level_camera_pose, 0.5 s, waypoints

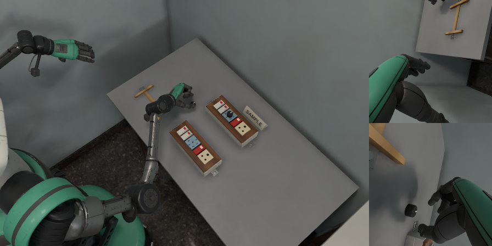R -22 1122 703, 75 65 8, -11 0 99, 24, tips 15 19 125, 15 74 125, 6 44 74, -10 40 66, -21 39 60. L -477 987 822, 1 91 42, -100 0 1, 96, tips 15 12 123, 21 -106 124, 4 -106 125, -13 -107 122, -28 -104 102. Base. Camera 1169, -4 88 47, 100 5 0
R495781426575565508489500599024t500500500i500500500m500500500r500500500l500500500 L381747456501591542400500501096t500500500i500500500m500500500r500500500l500500500 B500500500

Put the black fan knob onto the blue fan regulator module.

R495789425575566508489501599024 L381747455
